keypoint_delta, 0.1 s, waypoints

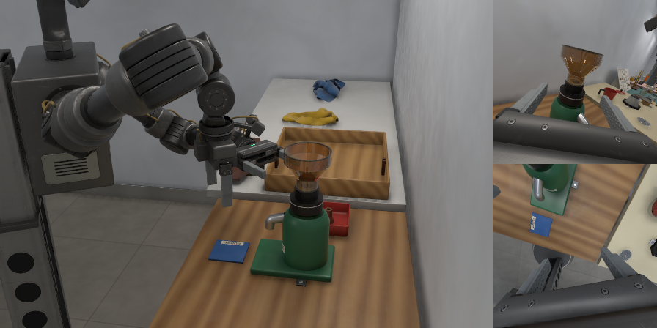R -70 509 985, -1 100 0, 34 1 -94, 94. L 67 548 1172, 59 0 -81, -81 0 -59, 99. Base. Camera 1553, -1 42 91, 100 2 0

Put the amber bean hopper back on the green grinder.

R500500500502499500499499500 L493500510499501500499500500 B500500500
